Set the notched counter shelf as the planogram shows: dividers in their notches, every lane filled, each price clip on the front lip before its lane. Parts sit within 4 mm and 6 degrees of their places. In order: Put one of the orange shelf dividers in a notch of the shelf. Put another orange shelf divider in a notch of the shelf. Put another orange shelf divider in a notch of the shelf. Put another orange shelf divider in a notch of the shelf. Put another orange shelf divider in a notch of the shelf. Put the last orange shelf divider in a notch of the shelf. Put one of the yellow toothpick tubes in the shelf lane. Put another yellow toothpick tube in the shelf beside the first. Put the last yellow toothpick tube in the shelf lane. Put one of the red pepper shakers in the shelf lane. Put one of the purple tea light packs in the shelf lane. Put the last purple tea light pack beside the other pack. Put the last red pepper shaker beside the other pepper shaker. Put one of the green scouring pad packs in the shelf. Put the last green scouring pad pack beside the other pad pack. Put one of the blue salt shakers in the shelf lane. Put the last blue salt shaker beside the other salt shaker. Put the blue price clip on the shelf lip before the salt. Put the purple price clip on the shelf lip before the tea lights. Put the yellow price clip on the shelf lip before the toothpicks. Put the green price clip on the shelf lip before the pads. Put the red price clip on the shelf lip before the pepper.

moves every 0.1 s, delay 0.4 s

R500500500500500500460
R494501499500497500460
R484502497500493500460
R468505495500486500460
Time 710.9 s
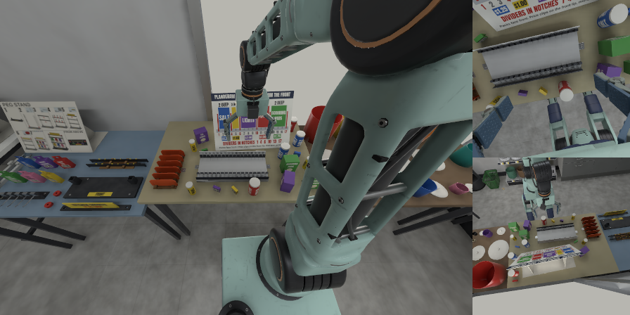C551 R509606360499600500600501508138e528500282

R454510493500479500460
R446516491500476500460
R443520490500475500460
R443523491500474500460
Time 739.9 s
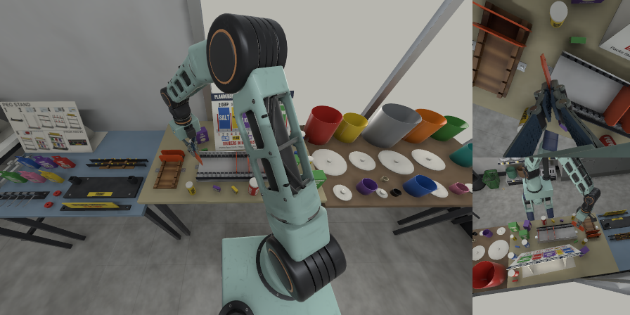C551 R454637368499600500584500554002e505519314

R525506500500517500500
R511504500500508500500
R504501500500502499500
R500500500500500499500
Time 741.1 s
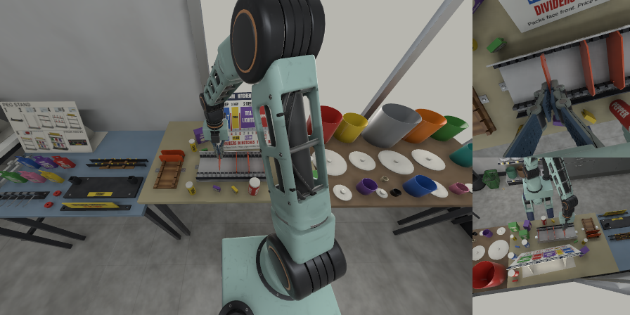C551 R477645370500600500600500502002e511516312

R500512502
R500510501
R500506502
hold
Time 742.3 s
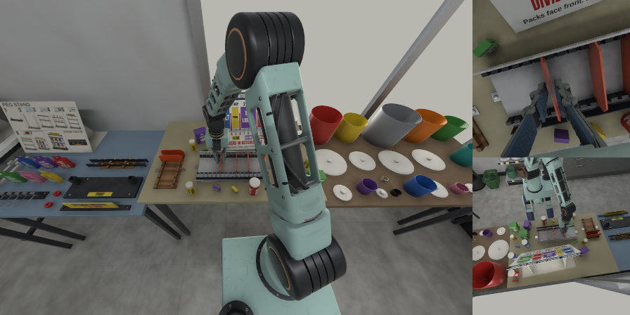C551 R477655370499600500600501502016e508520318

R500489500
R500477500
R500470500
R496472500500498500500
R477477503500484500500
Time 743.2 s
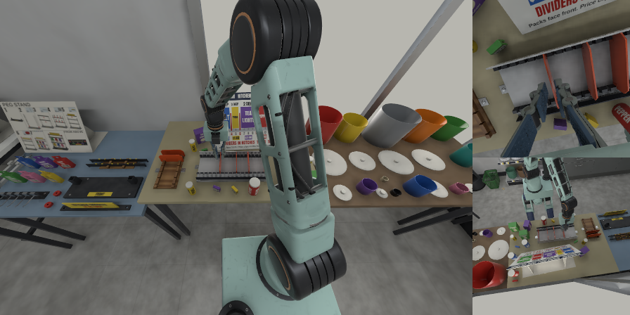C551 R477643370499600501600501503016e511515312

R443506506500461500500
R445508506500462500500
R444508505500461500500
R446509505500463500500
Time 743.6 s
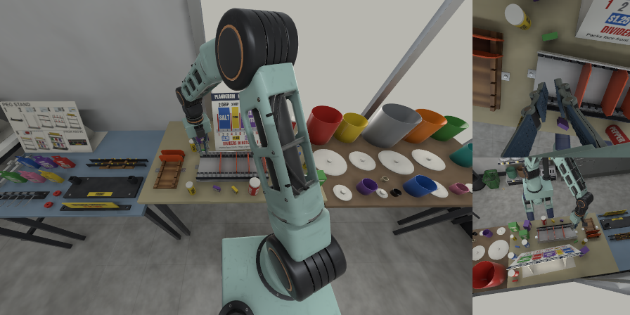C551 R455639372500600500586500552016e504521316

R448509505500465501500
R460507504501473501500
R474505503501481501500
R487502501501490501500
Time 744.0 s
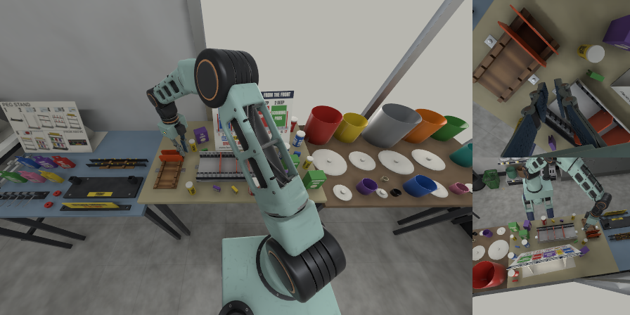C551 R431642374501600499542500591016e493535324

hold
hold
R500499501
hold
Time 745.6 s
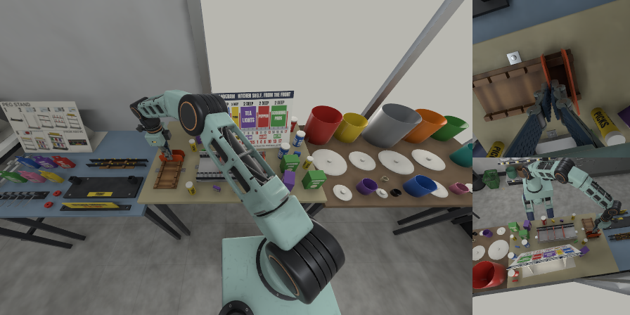C551 R412656376500600500499500600002e479556328

R504477498500503500500
R521480488500518500500
R540482477500534500500
R548487475500540500500
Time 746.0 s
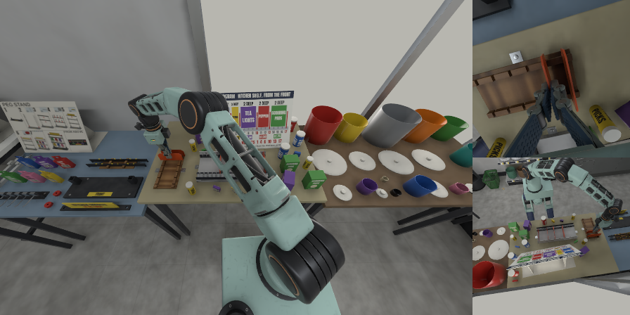C551 R412651376500600500499500600002e480553328

R548493480499540500500
R547497487499538499500
R547498491499538499500
R548500496499539500500
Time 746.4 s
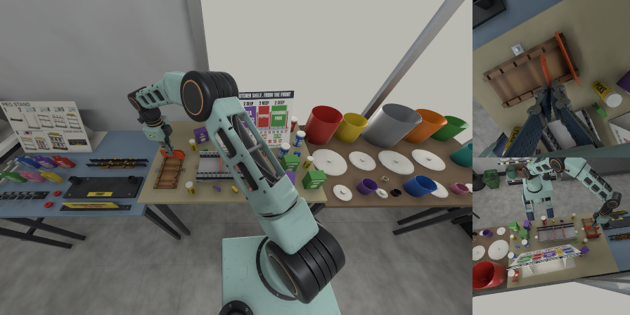C551 R420643371500600501525499597002e487539324

R548501501499538500500
R546501505500536500500
R543501507500533499500
R534502507500525499500
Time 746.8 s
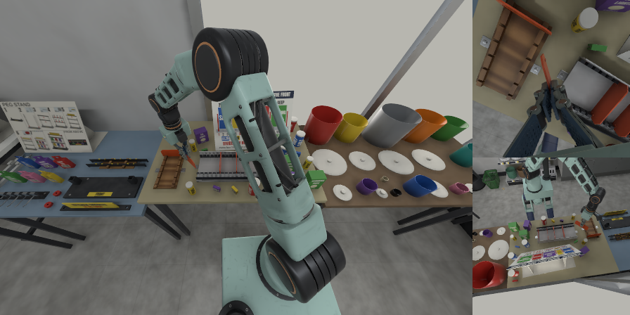C551 R441640365500600501575500566002e498523315

R522502507500517499500
R511501504500509499500
hold
hold
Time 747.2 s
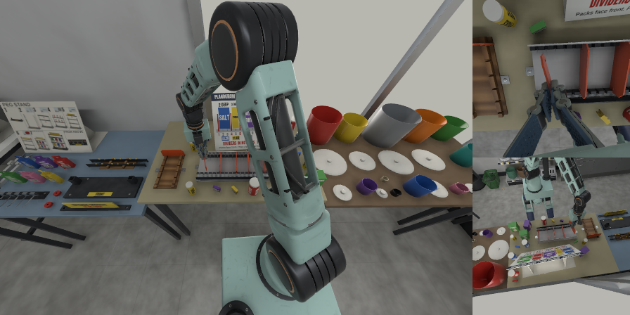C551 R461641367500600500598500517002e505517312

hold
R500508501
R499516502500500501500
R499518503
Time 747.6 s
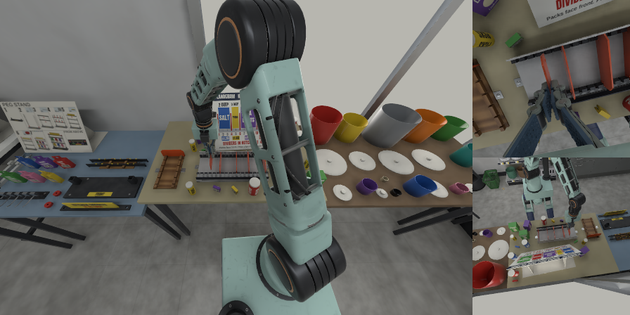C551 R467641369500600500600500501002e506516311

R500516503
R500515502501500500500
R500514501
R500513501
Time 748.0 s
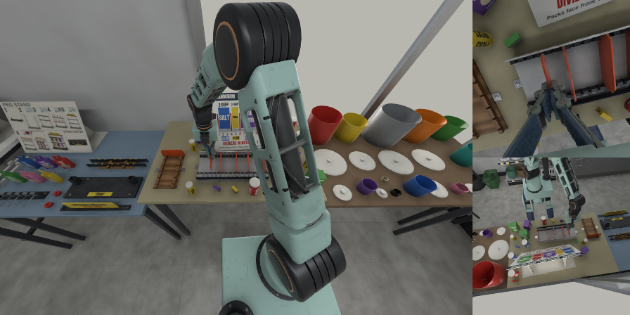C551 R467646369500600500600500501002e505519314

R500511501
R500506501
hold
hold
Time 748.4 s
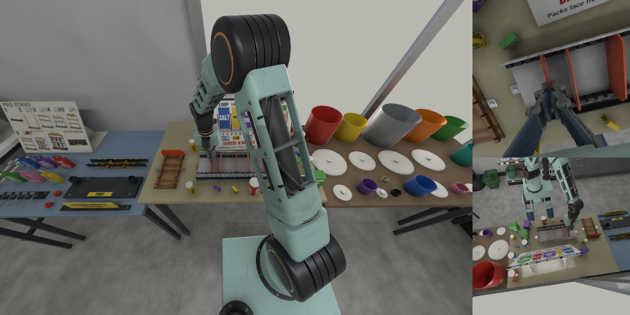C551 R467652370500600501600500502002e503521316

R500501501501500500510
hold
hold
hold
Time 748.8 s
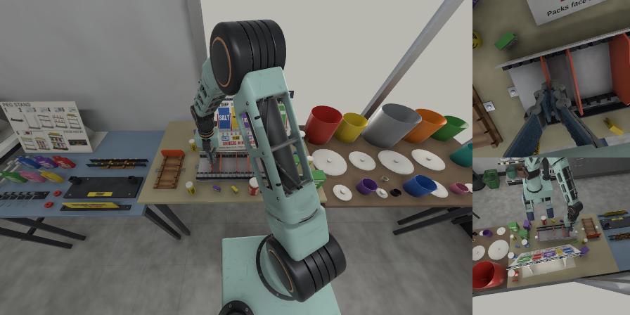C551 R467654370500600500600500501002e503523318

hold
hold
hold
hold
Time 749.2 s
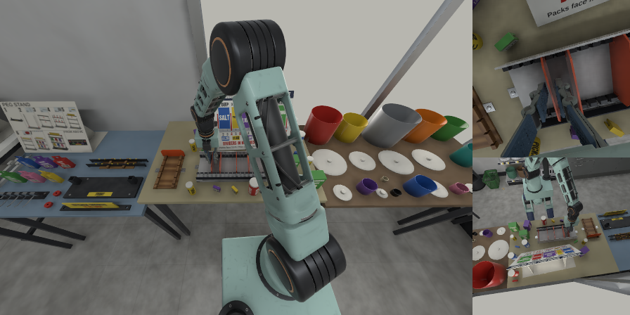C551 R467654370500600501600500501016e503522317

R500490500
R500479500
R500472500
R497471500499498500505e509490492
R482476505499485500500
R466484510500471500500
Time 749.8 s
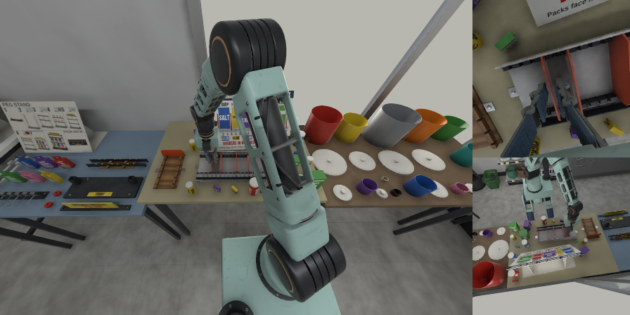C551 R467653370500600501600500502016e503522316

R455493513500464499500
R452499514499461499500
R451504514499460500500
R451506514500461500500
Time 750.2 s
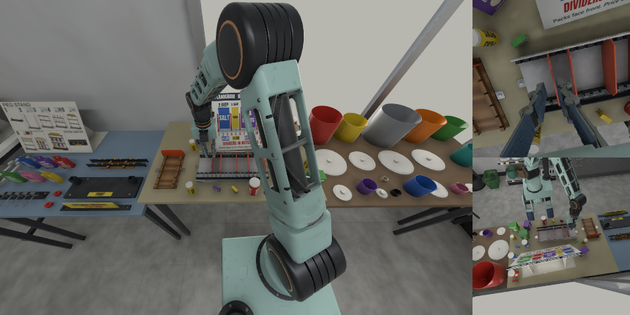C551 R464641371499600501599501511021e506518314

R451508513501461500500
R451509513500460501500
R453509514500461501500
R457508513501464500500
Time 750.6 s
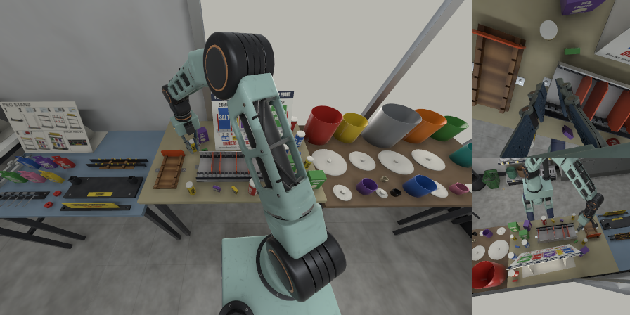C551 R444640376500600499577500563021e498528321

R465507510501472500500
R476505507501482501500
R489502504501491501500
hold
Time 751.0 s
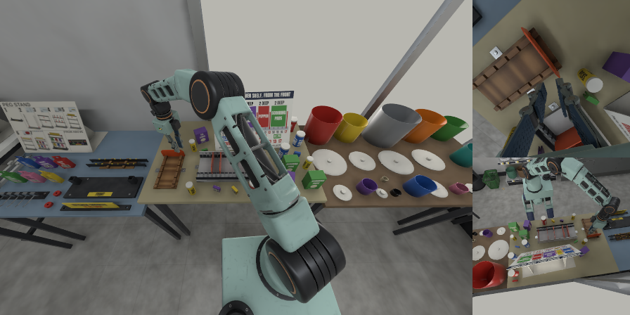C551 R423643382500600499529501596021e487546329

hold
hold
hold
hold
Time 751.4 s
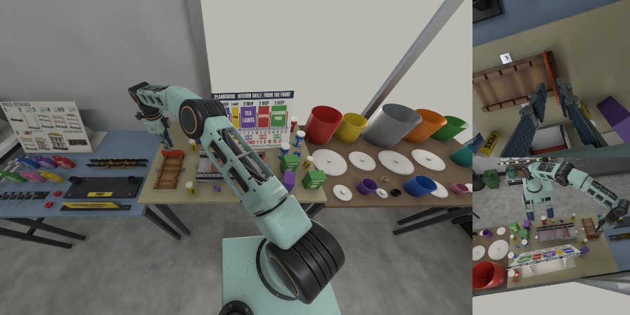C551 R412646384501600500498500600021e478560329

R500499489
R500498478
R500497473
R500498476
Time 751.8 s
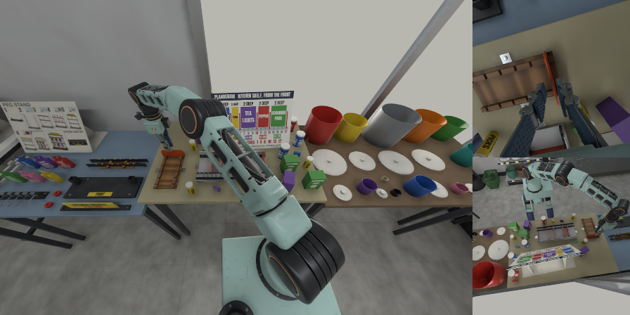C551 R412646385500600500498500600021e479559329

R501498484
R501499494
hold
hold
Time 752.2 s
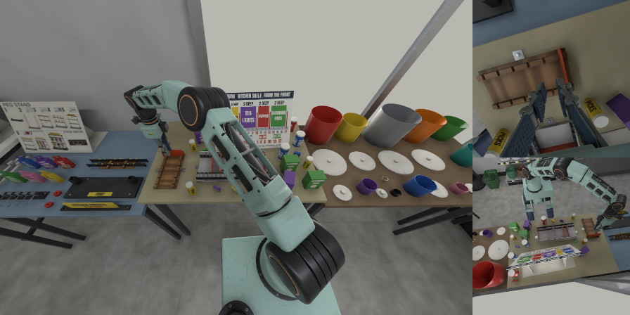C551 R412645376500600501498499600021e481551327

hold
hold
B504500500
B517499500
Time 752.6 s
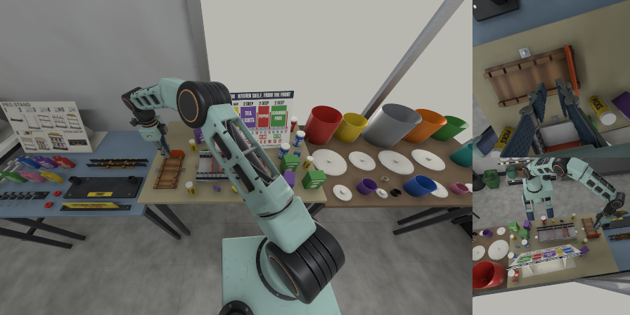C551 R412644373500600501498499600021e482547326

B531498500
B537498500
B533499500
B519499500
hold
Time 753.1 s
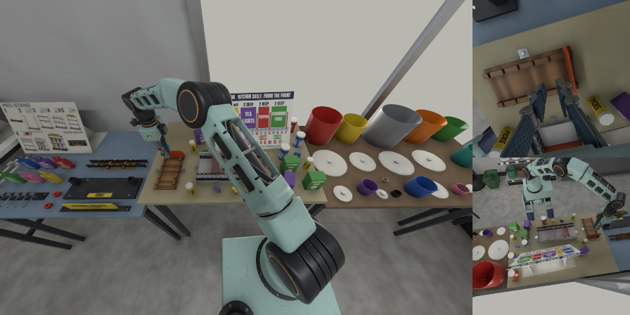C551 R412644373500600501498499600021e482547327

hold
hold
hold
hold
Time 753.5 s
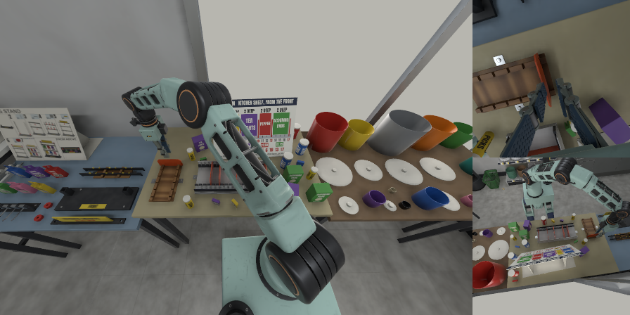C551 R412645373500600500498500600021e482548325

R500505494
R500511489
R500519491
R500523496
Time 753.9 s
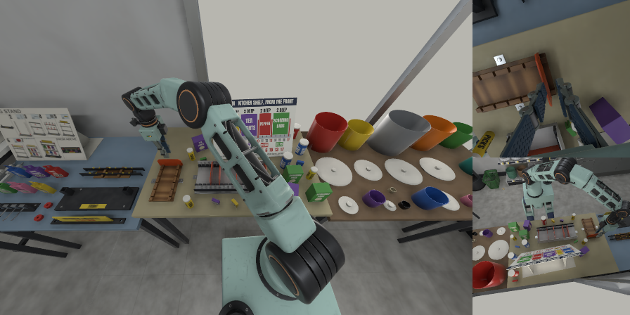C551 R412645373500600500498500600021e482548326

R500521498
R500514500500500500479
R501507500
hold
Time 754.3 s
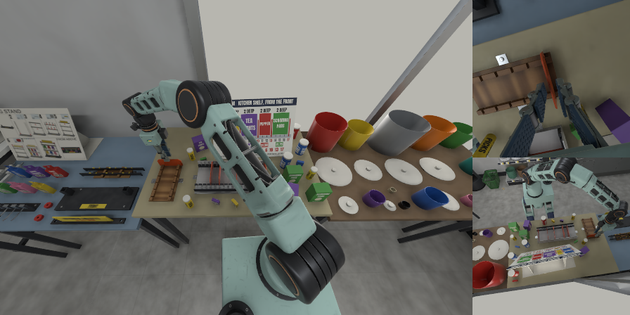C551 R412649370500600500498500600021e482547326

hold
hold
hold
R499498500
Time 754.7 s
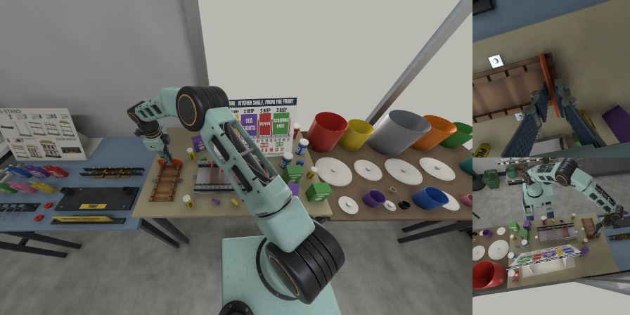C551 R413656369501600500498500600009e481550326

R499489500
R501479500500502500500
R507473498500507500500
R513472494500515500500
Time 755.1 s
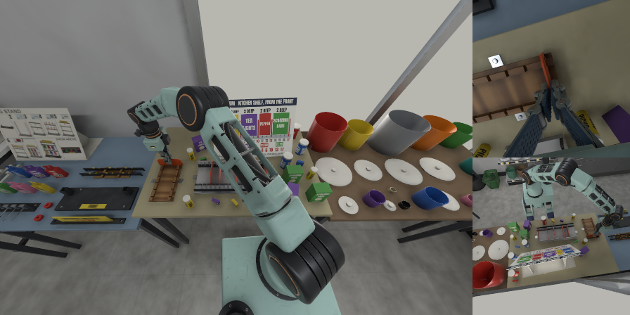C551 R413656369500600500498500600002e481550326

R524478489500527500500
R534486485500537500500
R538492484500542500500
R539495484499543500500
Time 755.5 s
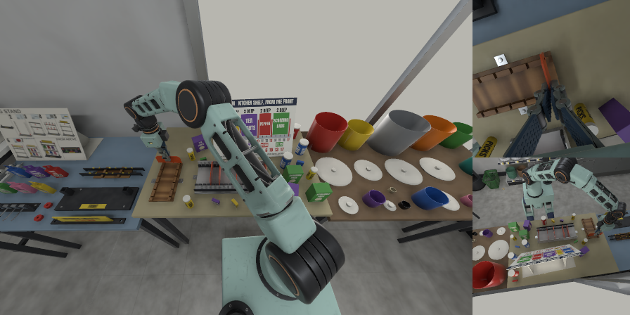C551 R414648369500600500503500600002e483545325

R539498483499544500500
R539499483500544500500
R537501483500542499500
R535502484499540499500
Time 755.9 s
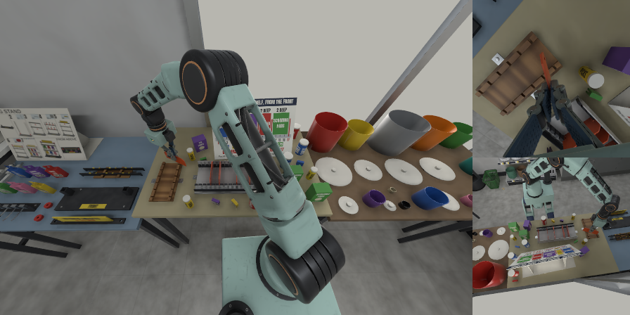C551 R426641364500600501551499586002e490530318

R527502488499531500500
R518501492500521500500
R509500496500511499500
hold
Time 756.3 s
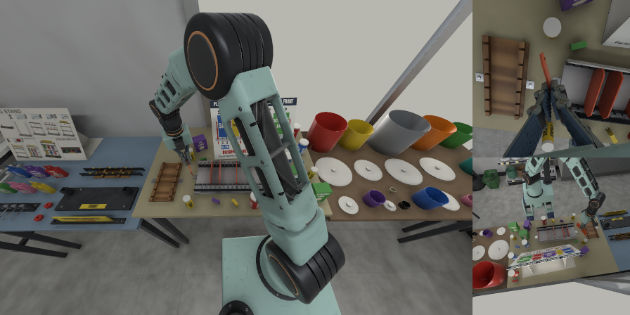C551 R446641356500600501596500529002e498517307

hold
hold
R500509500
R501517499
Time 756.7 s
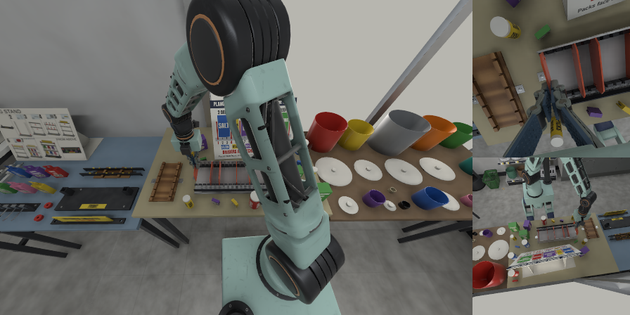C551 R452641353500600500600500502002e499514304

R501520501500500501500
R500517503
R500515502
R500514502501500500500
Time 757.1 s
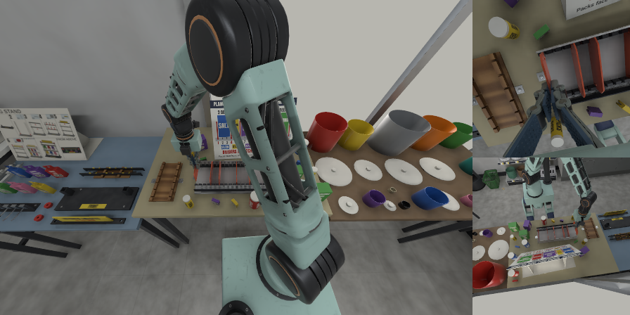C551 R453644353501600500600499502002e498516306

R500513502
R500510502
R500506502
R500502502
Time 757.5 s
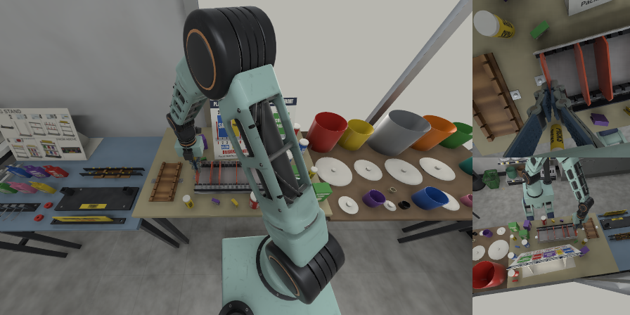C551 R453651353500600500600500502002e497518308

hold
hold
R500502502501500500510
hold
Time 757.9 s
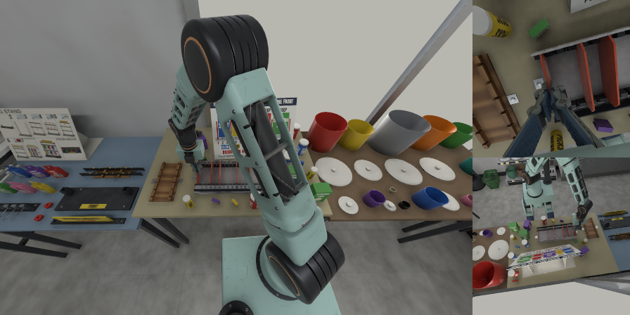C551 R453655353500600500600500502002e495520310

hold
hold
hold
hold
R500489500
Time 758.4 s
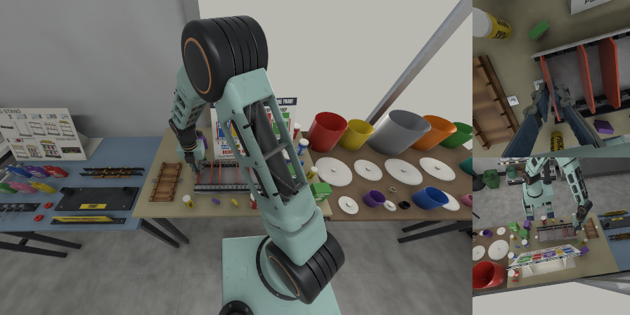C551 R453655353500600500600500502016e495520310

R500477500
R500468500
R498467503500500500532
R489472522
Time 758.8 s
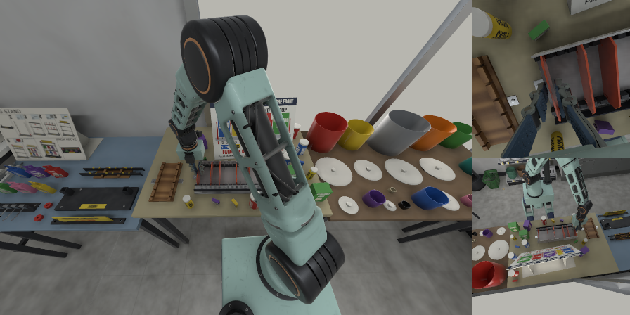C551 R453655353500600500600500502016e495520310

R479481542
R473494553499500499500
R473503553
R478506541
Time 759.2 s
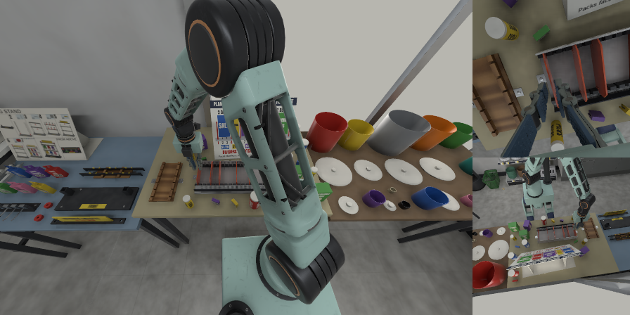C551 R452643354499600501600501502018e499515305

R486506527
R493503514
hold
hold
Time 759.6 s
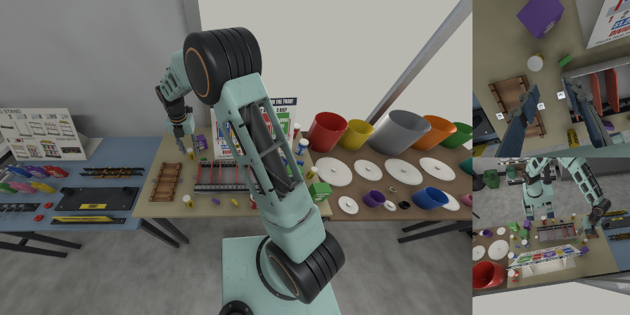C551 R442638374500600500600500502048e493526316

hold
R499511502500500500500
R499520504
R500522503
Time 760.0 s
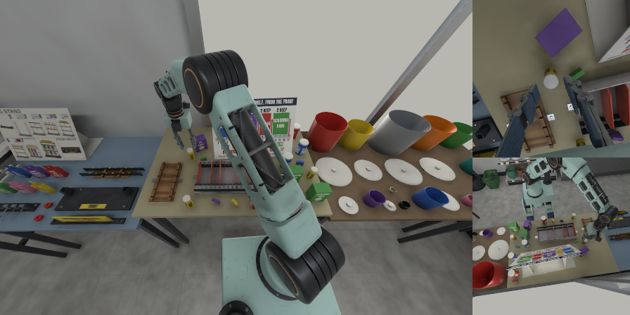C551 R438640381500600500600500502048e490533320

R500516501500500500478
R500509500
R500503500
hold
